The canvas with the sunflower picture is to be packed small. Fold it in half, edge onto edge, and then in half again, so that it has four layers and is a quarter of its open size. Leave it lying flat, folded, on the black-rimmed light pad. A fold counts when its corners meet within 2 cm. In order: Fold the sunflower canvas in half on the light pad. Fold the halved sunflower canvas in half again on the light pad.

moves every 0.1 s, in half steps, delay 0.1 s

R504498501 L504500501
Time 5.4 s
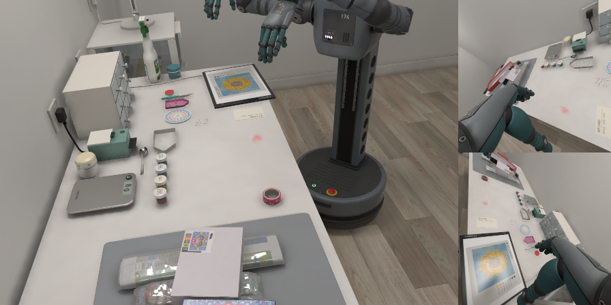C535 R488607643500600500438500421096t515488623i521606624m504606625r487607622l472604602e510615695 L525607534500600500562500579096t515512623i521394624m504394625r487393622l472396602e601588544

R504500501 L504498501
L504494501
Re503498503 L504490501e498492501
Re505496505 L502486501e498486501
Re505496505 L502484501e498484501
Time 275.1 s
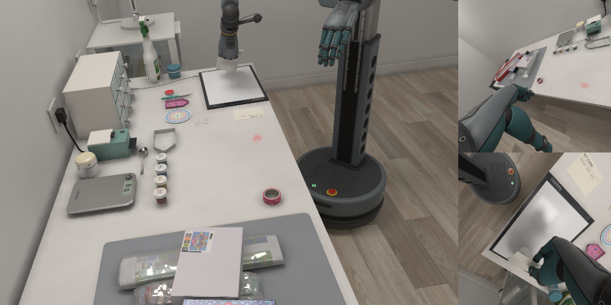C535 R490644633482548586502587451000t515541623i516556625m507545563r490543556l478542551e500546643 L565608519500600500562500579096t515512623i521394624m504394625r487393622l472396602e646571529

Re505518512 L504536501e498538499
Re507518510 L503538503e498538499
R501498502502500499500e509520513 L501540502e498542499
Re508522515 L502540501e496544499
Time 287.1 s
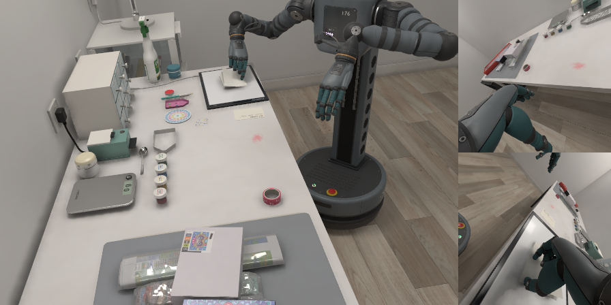C535 R499670635487599497513499401025t515518624i515574625m506543574r490540566l478539560e539649703 L565649519500600500562500579096t515512623i521394624m504394625r487393622l472396602e646613529

hold
Ri499502500
Rt500500501
Ri499503500
Ri500503500
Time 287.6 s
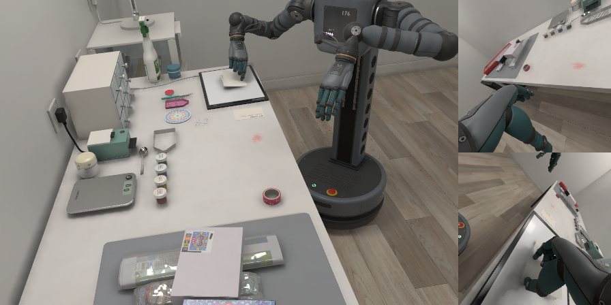C535 R499671635486599497513499401026t515518624i515575625m506544574r490540566l478539560e539650703 L565649519500600500562500579096t515512623i521394624m504394625r487393622l472396602e646613529

R502494501t501499500
R502484501
R500470500498500499500
R501460502i500499500
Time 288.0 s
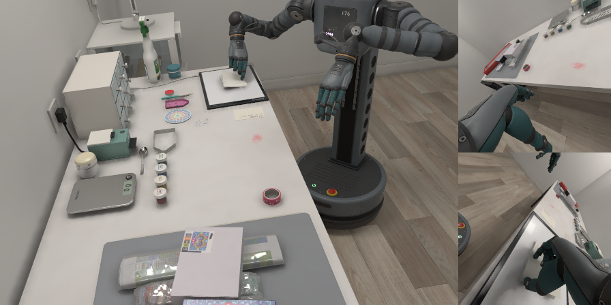C535 R499669635487599498513499401027t515518625i515577625m506544574r490540566l478539560e539649703 L565649519500600500562500579096t515512623i521394624m504394625r487393622l472396602e646613529

R502454507494502500500
R501448513488502499500i500498500
R497448526480504497500
R493454542476506497500
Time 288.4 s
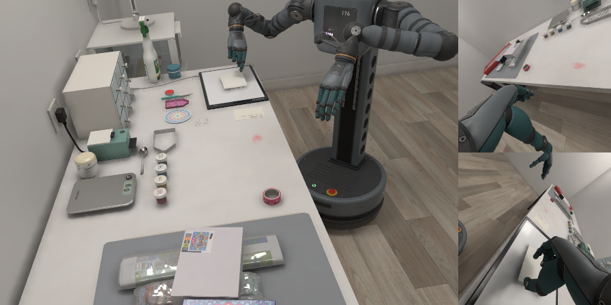C535 R499659636487599492512494401027t515518625i515576625m506544574r490540566l478539560e536648703 L565649519500600500562500579096t515512623i521394624m504394625r487393622l472396602e646613529

R491464554471508498500
R490476559469508498500
R490490551475504499500e528516497
R494498536482502499500
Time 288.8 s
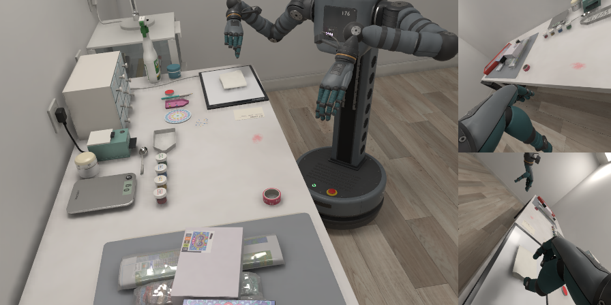C535 R497651646488595472506472404027t515518625i515576625m506543574r490540566l478539560e543654701 L565649519500600500562500579096t515512623i521394624m504394625r487393622l472396602e646613529

R499500518
hold
hold
R502500499500500500500
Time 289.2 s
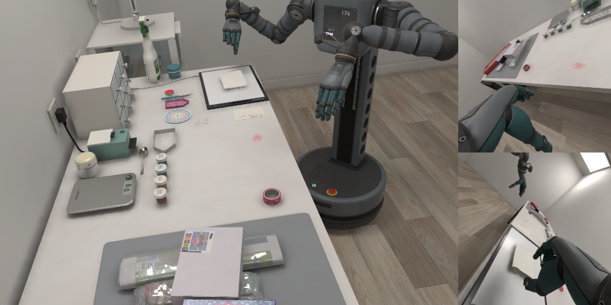C535 R495651651489593464505464407027t515518625i515576625m506544574r490540566l478539560e545655701 L565649519500600500562500579096t515512623i521394624m504394625r487393622l472396602e646613529

hold
R502498501
hold
R501496502t500497500i500503500
R503492505
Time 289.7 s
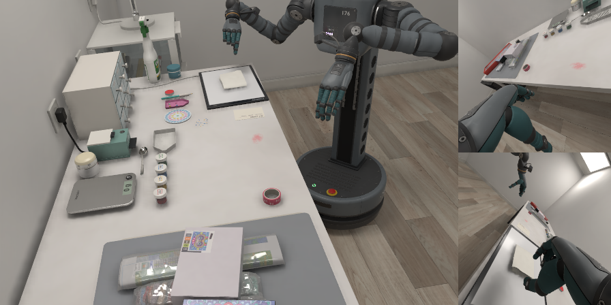C535 R495651651489593464505464407027t515518625i515576625m506543574r490540566l478539560e545655701 L565649519500600500562500579096t515512623i521394624m504394625r487393622l472396602e646613529

R502486507t500495500i500505500
R502480507e495486511
R505476505t500496500i500504500e496482515
R505474505t500496500i500504500
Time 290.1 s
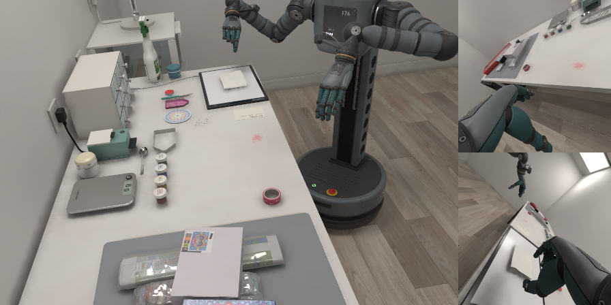C535 R495648652489593464505464407033t515513625i515580625m506544574r490540566l478539560e544653702 L565649519500600500562500579096t515512623i521394624m504394625r487393622l472396602e646613529

R505474505t500496500i500504500
R504476507t500495500i500504500
R504480507i500504500
R502486507t500495500i500505500e499486510
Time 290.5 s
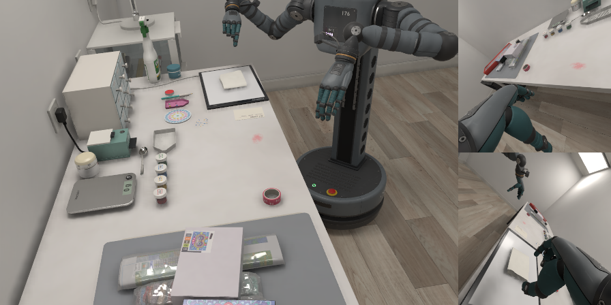C535 R496642653489593464505464407040t515509625i515585625m506544574r490540566l478539560e542650704 L565649519500600500562500579096t515512623i521394624m504394625r487393622l472396602e646613529

R503492505e503486511
Ri500502500
hold
hold
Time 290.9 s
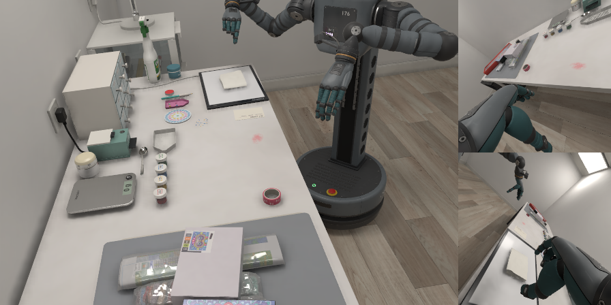C535 R496640654489593464505464407047t515504625i515590625m506544574r490540566l478539560e542648706 L565649519500600500562500579096t515512623i521394624m504394625r487393622l472396602e646613529

hold
hold
hold
hold
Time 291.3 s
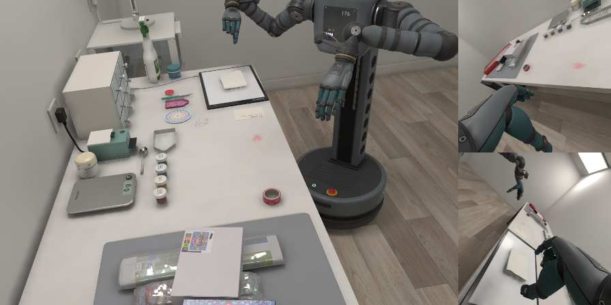C535 R496640654489593464505464407047t515504625i515590625m506544574r490540566l478539560e542648706 L564649519500600500562500579096t515512623i521394624m504394625r487393622l472396602e646613529

hold
hold
hold
hold
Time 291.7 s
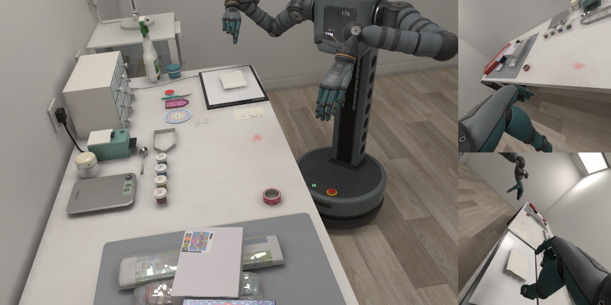C535 R496640654489593464505464407047t515504625i515590625m506544574r490540566l478539560e542648706 L564649519500600500562500579096t515512623i521394624m504394625r487393622l472396602e646613529

done
